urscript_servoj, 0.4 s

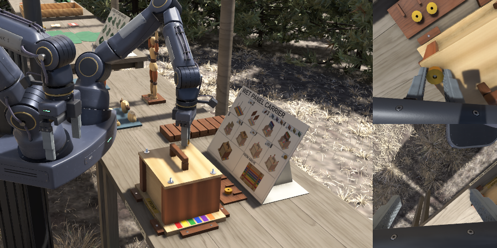R joints -15 -17 -28 115 -28 76 -7, 269 -372 1141, 0 0 -100, 0 100 0, 110. L joints 8 45 33 105 -53 56 -121, 441 100 956, 0 0 -100, 6 -100 0, 26. Torso joints 592. Base. Camera 800 -1221 1629, -24 88 -41, 96 27 2
servoj([-0.2574, -0.2896, -0.4921, 2.0129, -0.4921, 1.3333, -0.1170]) # right
rq_move(0) # right
servoj([0.1471, 0.7886, 0.5678, 1.8366, -0.9248, 0.9755, -2.1034]) # left
rq_move(195) # left
set_torso([0.592])
set_base([0.000, 0.000, 0.0000])

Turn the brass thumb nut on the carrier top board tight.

servoj([-0.2568, -0.2880, -0.4945, 2.0159, -0.4924, 1.3281, -0.1176]) # right
servoj([0.0720, 0.7605, 0.4595, 1.8391, -0.8528, 0.9194, -1.5226]) # left
rq_move(161) # left
set_torso([0.593])
set_base([0.000, 0.000, -0.0003])
